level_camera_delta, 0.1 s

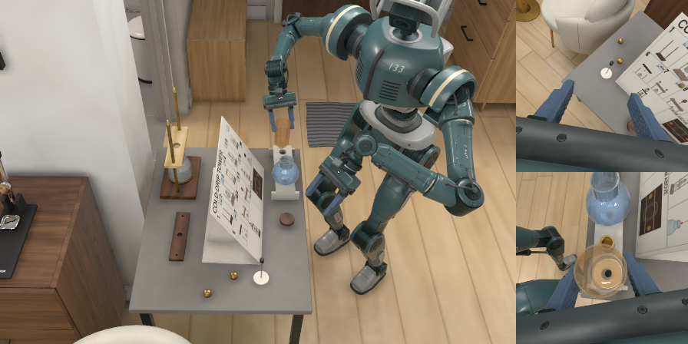R 112 1273 1378, 15 81 -56, -97 0 -26, 57. L 190 1123 913, -54 77 -35, -53 0 85, 74. Base. Camera 1450, 1 74 67, 100 -2 0

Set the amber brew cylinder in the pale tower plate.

R474461493499515499490 L500500500 B500500500
